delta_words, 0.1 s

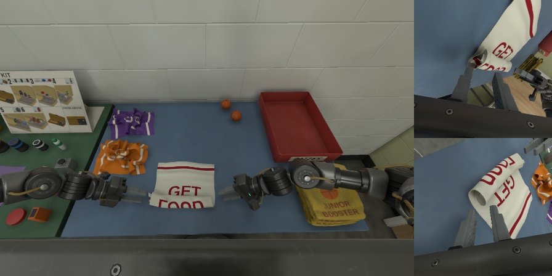R 66 652 199, -78 62 -3, -59 -73 35, 23. L -252 651 194, 78 62 2, 57 -73 38, 32. Base. Head 0 54. Camera 1509, 0 81 58, 100 0 0

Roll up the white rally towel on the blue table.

R left 4 down 2 near 1 tipaway 25 ccw 19 tipleft 2 open 11 L right 3 down 2 tipaway 25 cw 19 open 4 B500500500 E500500
